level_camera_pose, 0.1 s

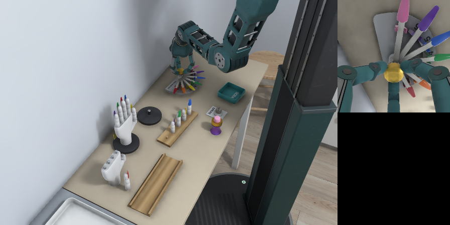R 49 926 1240, 0 100 0, 30 0 -95, 24, tips 0 -20 152, 18 10 152, -18 10 152. Base. Camera 997, 0 69 72, 100 0 0
R512731560500600500530500405024t500500500i500500500m500500500 B500500500

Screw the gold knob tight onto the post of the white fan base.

R512732560500600500530500405009t500509496i489494495m511491494
